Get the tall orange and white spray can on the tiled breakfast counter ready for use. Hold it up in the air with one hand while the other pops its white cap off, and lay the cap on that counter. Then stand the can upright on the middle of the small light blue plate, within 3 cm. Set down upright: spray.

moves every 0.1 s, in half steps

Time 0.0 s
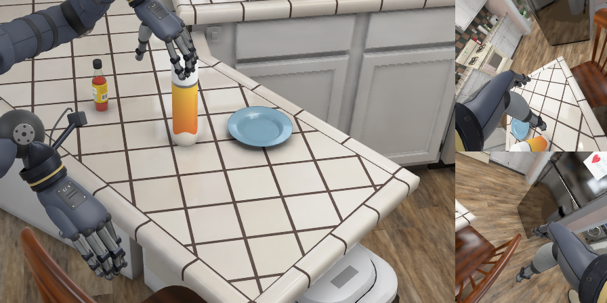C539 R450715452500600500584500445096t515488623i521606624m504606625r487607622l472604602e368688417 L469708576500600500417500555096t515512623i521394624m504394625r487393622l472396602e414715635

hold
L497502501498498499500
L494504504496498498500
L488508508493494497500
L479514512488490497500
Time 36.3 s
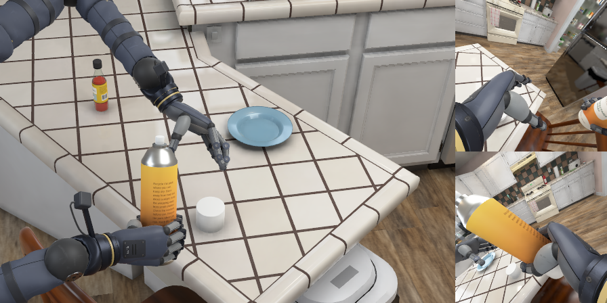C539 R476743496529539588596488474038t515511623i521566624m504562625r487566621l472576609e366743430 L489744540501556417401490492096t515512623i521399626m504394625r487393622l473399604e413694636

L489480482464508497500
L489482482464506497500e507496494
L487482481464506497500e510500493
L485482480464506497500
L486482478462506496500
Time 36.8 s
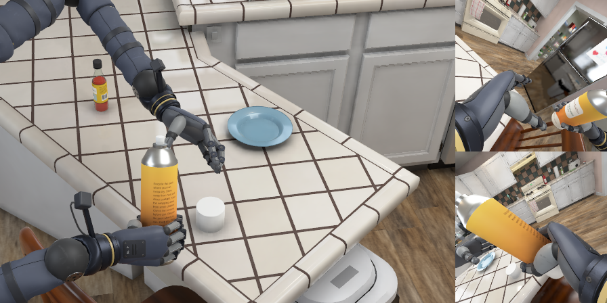C539 R476743496529539588596488474038t515511623i521566624m504562625r487566621l472576609e366743430 L486737534496522402400492503096t515512623i521399626m504394625r487393622l473399604e414695635

L486486478462506496500
L485488475464508497500
L485488475464508497500
L486488474464506497500
L484488473464506497500
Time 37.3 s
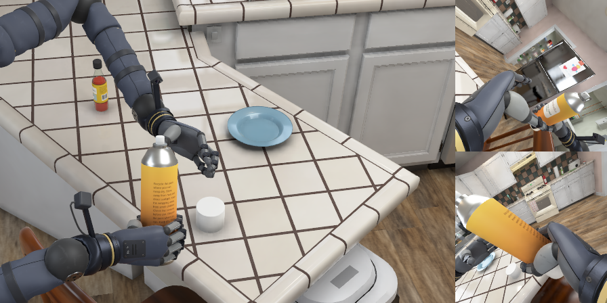C539 R476743496529539588596488474038t515511623i521566624m504562625r487566621l472576609e366743430 L482732527489487401401498511096t515512623i521399626m504394625r487393622l473399604e419705632

L484490473464506497500
L485492475469506497500
L488494479475504497500
L491494485481504498500
L493496490487502499500
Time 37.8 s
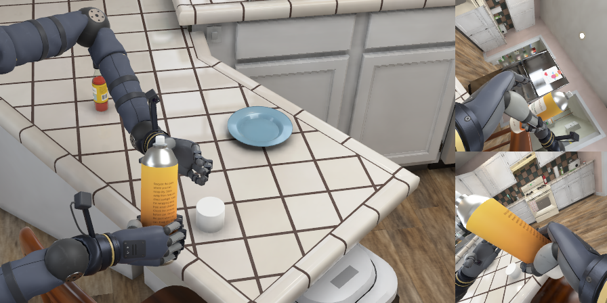C539 R476743496529539588596488474038t515511623i521566624m504562625r487566621l472576609e366743430 L479729521484462409401505515096t515512623i521399626m504394625r487393622l473399604e423717627

hold
hold
hold
hold
hold
hold
Rr501494499l499496500
hold
hold
hold
hold
hold
hold
hold
Rt501529497r501493498l500496500
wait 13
L496496494
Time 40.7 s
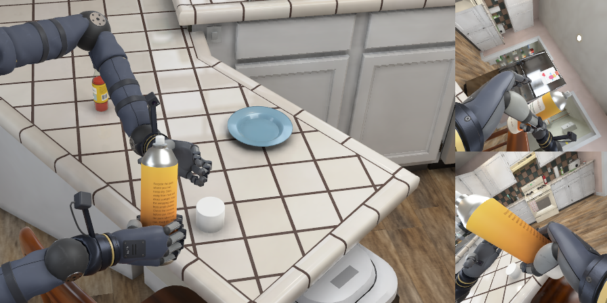C539 R476743496529539588596488474038t515510624i521566624m504562625r488566622l472575609e366743430 L478729521484460410401505515096t515512623i521399626m504394625r487393622l473399604e423719626

L496492485
L493486473
L492482461t500491502i500501500m500504500r500504500l499505502
L490476445i500509500m500512500r500512500
L486470434t500491501m500512500l500505503
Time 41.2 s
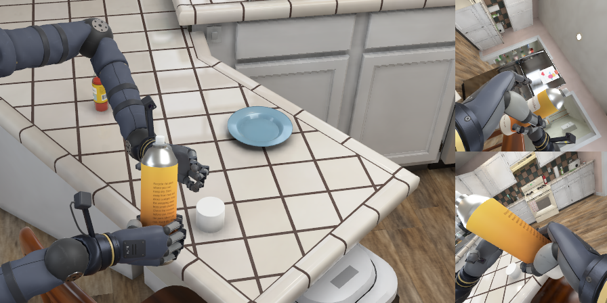C539 R476743496529539588596488474038t515510624i521566624m504562625r488566622l472575609e366743430 L477725512484460410401505515091t515506624i521402627m504398625r487398622l473405607e425723623

L486468430t500495500m500510500r500510500l500502501
L485468432500500500500t500497500i500500499m500505500
L486472443t500496500i500501500
L490478456500500500500
Rm501492496r500493498l501496500 L492486470t500487501i500507500m500503500
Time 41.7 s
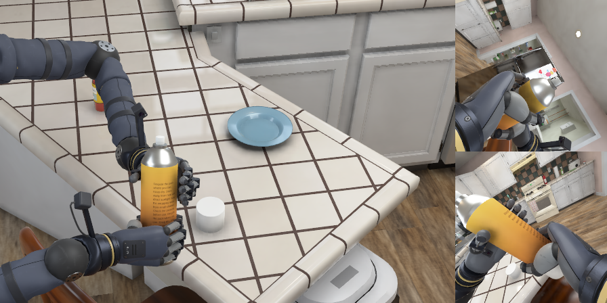C539 R476743496529539588596488474038t515510624i521566624m504562625r488566622l472575609e366743430 L474718495484460410401505516075t515499625i521408626m504408625r487408622l473407608e430732614

L495492482t500498500i500500499m500501500
L497494492t500490500i500504500m500504500r500506500l500504501
Lt499505499i500497500m500499500r500501500l500499500
Li500498500
Lt500504500i500504500m500504500r500503500l500502501
